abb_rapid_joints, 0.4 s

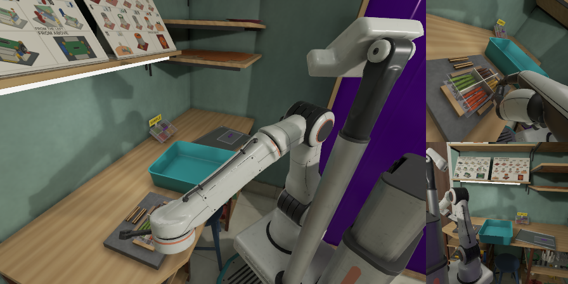R joints -87 9 108 -68 105 97, 227 411 44, 6 -4 -100, 83 -56 7, 0, tips 46 111 134, 41 156 173, 8 57 91, -14 54 83, -31 53 77. Torso joints 316. Base. Camera -177 585 652, 69 -52 -49, -58 -81 4
MoveAbsJ [-86.5,9.1,108.3,-68.0,105.3,97.0], vmax, fine, tool0;
g_MoveTo 0.0;
Set_thumb [46.1,110.5,134.1];
Set_index [41.1,155.5,172.6];
Set_middle [7.6,57.1,90.9];
Set_ring [-14.1,53.6,83.3];
Set_little [-31.0,53.4,77.4];
Set_torso [316.2];
Set_base [0.0,0.0,0.0];

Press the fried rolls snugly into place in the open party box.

MoveAbsJ [-86.5,9.2,108.6,-67.8,104.8,97.4], vmax, fine, tool0;
Set_thumb [46.4,110.5,133.8];
Set_index [40.7,156.7,171.4];
Set_middle [7.6,57.4,91.1];
Set_ring [-14.0,53.4,83.2];
Set_little [-30.7,53.4,77.2];
Set_base [0.0,-0.1,0.0];
